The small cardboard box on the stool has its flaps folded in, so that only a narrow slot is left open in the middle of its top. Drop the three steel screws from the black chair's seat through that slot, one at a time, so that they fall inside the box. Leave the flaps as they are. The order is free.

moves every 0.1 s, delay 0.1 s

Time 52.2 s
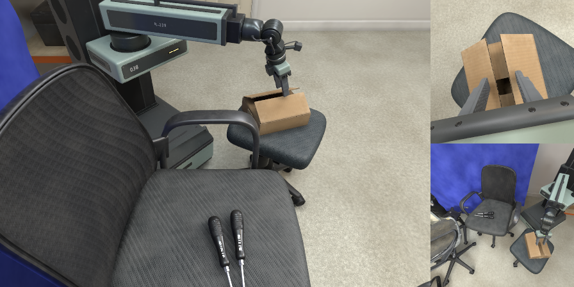C545 R568664486531594510530500405050e523601486

R500500500500500500540
R500500500500500500540
R500500500500500500540
R500500500500500500527
hold
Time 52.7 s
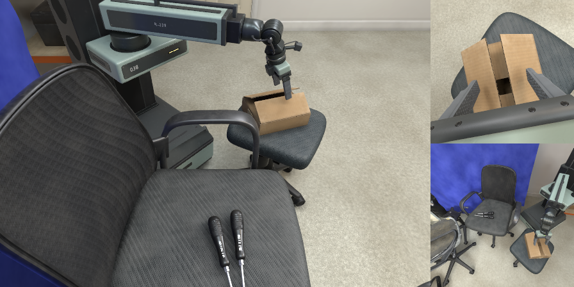C545 R568664486531594510530500405090e523601486

hold
hold
hold
hold
R500498500
R500492500e500493500
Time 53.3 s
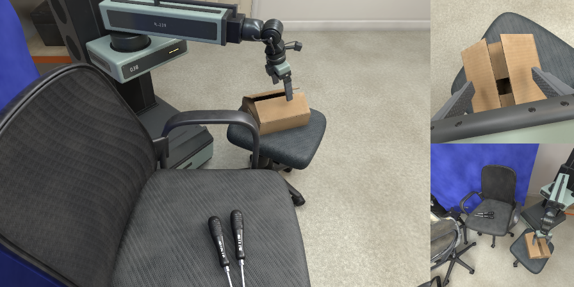C545 R568664486531594510530500405110e523601486

R500484500e500485500
R500477500e499480499
R500473500e496478499
R500472500e496478499
R500472500e497479499
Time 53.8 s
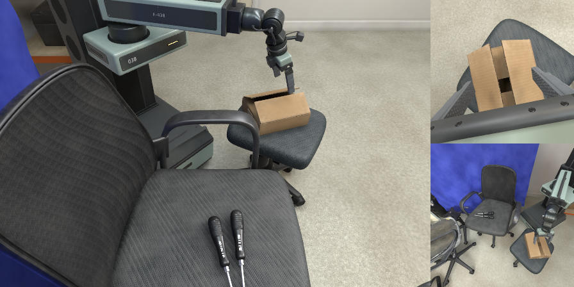C545 R568654486533594510530500405110e522592486

R500473500e499479499
R500473500e499479500
R500474500e500479500
R500478500e503479500
R500486500e504485501
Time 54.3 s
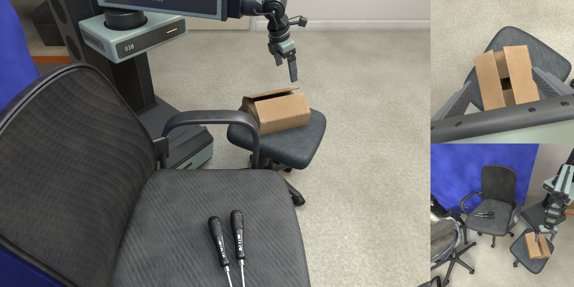C545 R568642486533594510530500405110e522580486

hold
hold
hold
hold
hold
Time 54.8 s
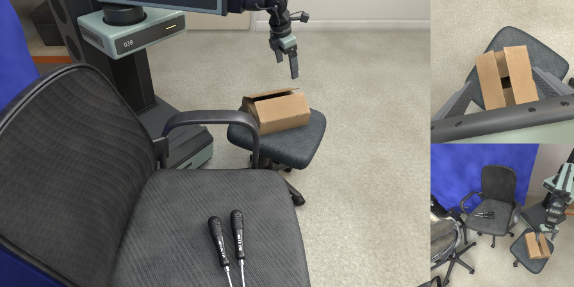C545 R568639486531594510530500405110e523576486

hold
hold
hold
hold
hold
